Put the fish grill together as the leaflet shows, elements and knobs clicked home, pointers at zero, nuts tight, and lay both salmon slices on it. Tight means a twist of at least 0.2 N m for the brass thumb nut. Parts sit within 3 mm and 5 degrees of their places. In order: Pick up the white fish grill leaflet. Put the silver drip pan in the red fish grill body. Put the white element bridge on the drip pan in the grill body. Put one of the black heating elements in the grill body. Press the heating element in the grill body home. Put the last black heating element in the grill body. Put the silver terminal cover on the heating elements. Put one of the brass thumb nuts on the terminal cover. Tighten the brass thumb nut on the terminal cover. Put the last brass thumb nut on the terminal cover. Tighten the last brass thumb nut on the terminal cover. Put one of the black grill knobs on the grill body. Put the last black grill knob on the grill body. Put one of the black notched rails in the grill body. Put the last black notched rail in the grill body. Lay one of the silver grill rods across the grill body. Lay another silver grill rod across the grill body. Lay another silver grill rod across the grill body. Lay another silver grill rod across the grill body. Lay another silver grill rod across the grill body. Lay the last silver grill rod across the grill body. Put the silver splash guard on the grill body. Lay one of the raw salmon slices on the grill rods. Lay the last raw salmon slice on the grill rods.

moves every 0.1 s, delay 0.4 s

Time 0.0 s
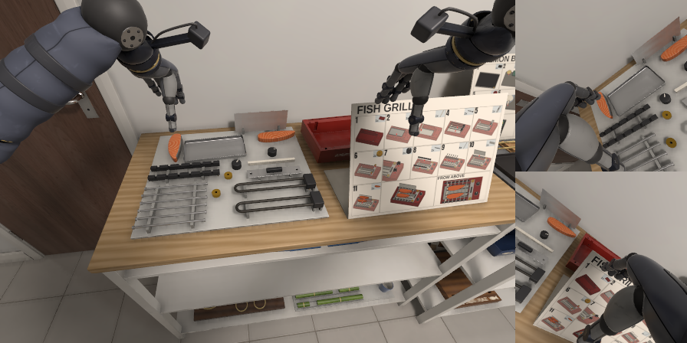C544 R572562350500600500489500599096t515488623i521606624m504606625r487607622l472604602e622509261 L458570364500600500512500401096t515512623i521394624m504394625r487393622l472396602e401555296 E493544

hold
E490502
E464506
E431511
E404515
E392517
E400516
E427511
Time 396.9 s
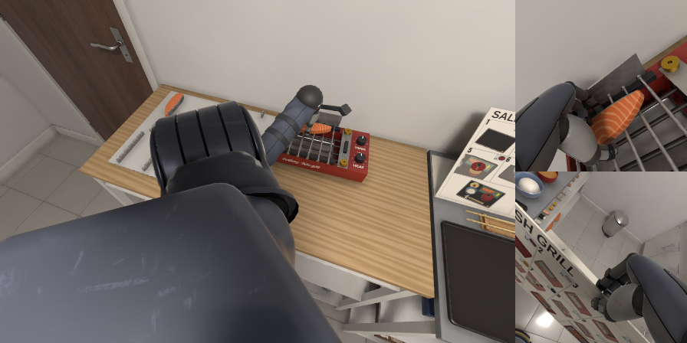C556 R619582169481598509589521460000t515539624i521554625m504550626r488547621l473550609e553507116 L550654399501600500469500405034t515487625i515420626m506457573r490459562l478460556e489628320 E573556

L501499501500496500500l500500501
L501500501r500501501
L500500501500499500500
hold
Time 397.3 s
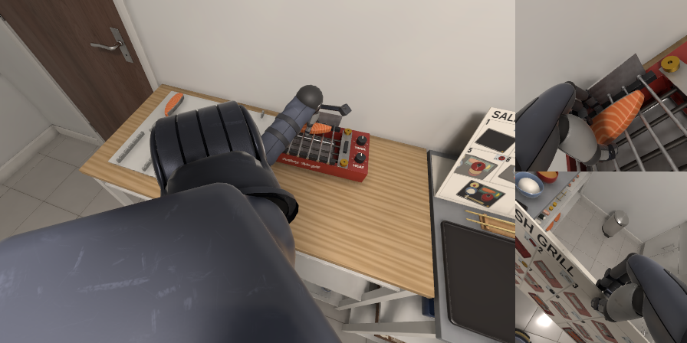C556 R619582169481598509589521460000t515539624i521554625m504550626r488547621l473550609e553507116 L550654399501600500469500405034t515487625i515420626m506457574r490459565l479461558e489628320 E573556

hold
Lt500496500i500504500
Lt500495500i500505500
Lt500495500i500505500
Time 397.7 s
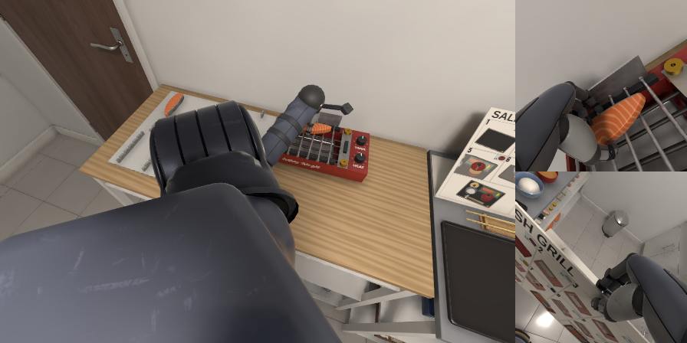C556 R619582169481598509589521460000t515539624i521554625m504550626r488547621l473550609e553507116 L550653399501600500472500404034t515487625i515420626m506457574r490460566l478461559e490629320 E573556

Lt500501500i500506500
Li500506500
Li500503500
Lt500494499i500504499m500500499r500500499
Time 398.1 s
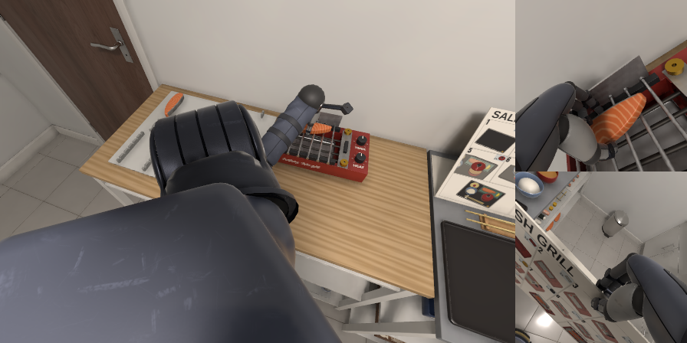C556 R619582169481598509589521460000t515539624i521554625m504550626r488547621l473550609e554507116 L550653399501600500472500404030t515485625i515423626m506457574r490460566l478461559e490629320 E573556

Lt501490499i501507498m500500497r500500497l501500497
hold
Li501507499m500500497r500500497
Lm500500497r500500497l501500498
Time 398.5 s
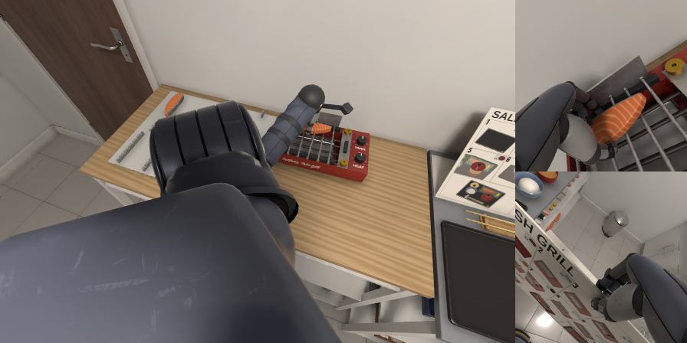C556 R619582169481598509589521460000t515539624i521554625m504550626r488547621l473550609e553507116 L550653399501600500472500404029t515486625i515428626m506457574r490460566l478461559e490629320 E573556

Lm500500497l500500498
Lt500493499m500500497r500500497l500500498
L500499500
L500494500m500500497r500499498l500499498
